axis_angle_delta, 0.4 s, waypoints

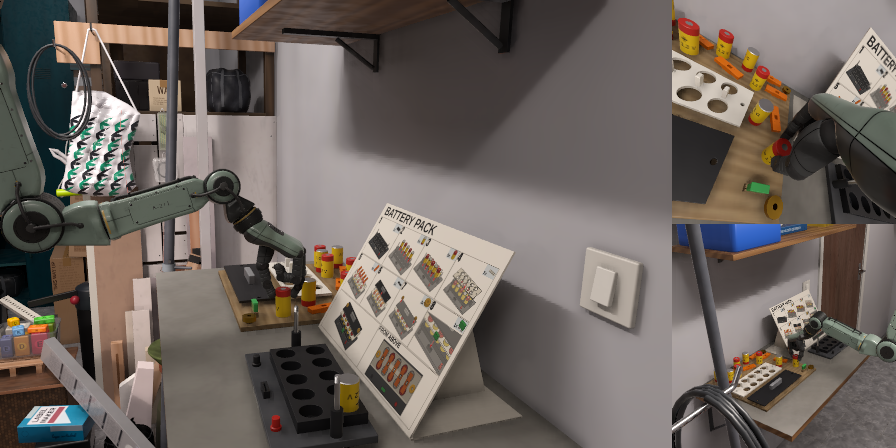R 492 -355 69, 0 0 -100, 57 -82 0, 14, tips 19 33 149, 20 80 150, 8 52 89, -14 48 79. Base. Camera -422 -1006 453, 85 49 -20, 50 -87 2

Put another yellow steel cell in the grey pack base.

position: -0.4 -0.8 3.0; gripper: 0.0; thumb: 0.2 1.5 -0.5; index: 0.3 -1.8 -0.5; middle: 0.0 0.0 -0.7; ring: 0.0 0.0 -0.6
